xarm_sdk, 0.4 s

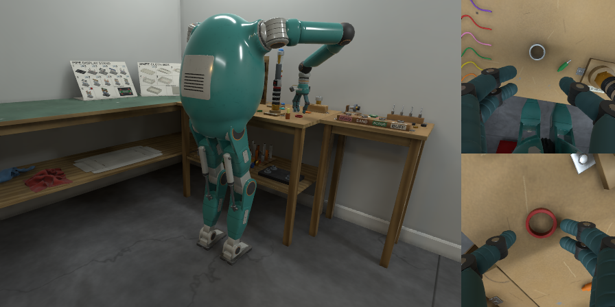R 415 -213 824, -1 0 -100, 50 87 -1, 51, tips 0 -35 146, 12 33 147, -12 34 147. L 417 122 974, 1 0 -100, 13 -99 0, 49, tips 0 34 146, 12 -33 147, -12 -32 147. Base. Camera -1064 -870 1074, 75 58 -32, 63 -78 3
right.set_servo_cartesian([415.1, -212.6, 823.7, -179.5, -0.3, 150.2])
right.set_gripper_position(346)
right.move_thumb(0.0, -34.9, 145.5)
right.move_index(11.5, 33.5, 146.9)
right.move_middle(-11.5, 33.7, 146.7)
left.set_servo_cartesian([417.1, 122.0, 973.5, -179.9, -0.4, 7.2])
left.set_gripper_position(333)
left.move_thumb(0.0, 34.0, 145.7)
left.move_index(11.5, -32.5, 146.7)
left.move_middle(-11.5, -32.5, 146.7)
base.move(0.0, 0.0, 0.0)

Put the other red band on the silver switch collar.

right.set_servo_cartesian([414.9, -212.6, 823.4, -179.5, -0.3, 150.2])
right.set_gripper_position(347)
right.move_thumb(0.0, -35.0, 145.5)
right.move_index(11.5, 33.6, 146.9)
right.move_middle(-11.5, 33.8, 146.6)
left.set_servo_cartesian([417.7, 127.2, 875.0, -179.4, -0.6, 16.4])
left.set_gripper_position(338)
left.move_thumb(0.0, 34.6, 145.8)
left.move_index(11.5, -32.8, 146.7)
left.move_middle(-11.5, -32.8, 146.7)
base.move(-0.1, 0.0, 0.0)
